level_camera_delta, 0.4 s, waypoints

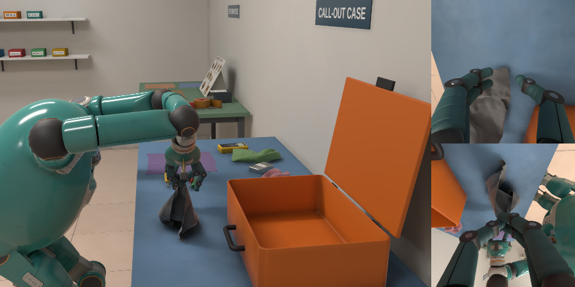R -96 444 1216, -9 82 57, -99 0 -15, 0, tips 0 -4 144, 12 0 146, -12 4 147. L -96 551 1439, 0 100 0, 99 0 15, 38, tips 0 30 146, 12 -25 147, -12 -25 147. Base. Camera 1419, 0 27 96, 100 1 0

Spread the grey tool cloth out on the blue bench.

R500500500t500523486i500481489m500480489 L503522482500500500486t500488497i500507498m500506498
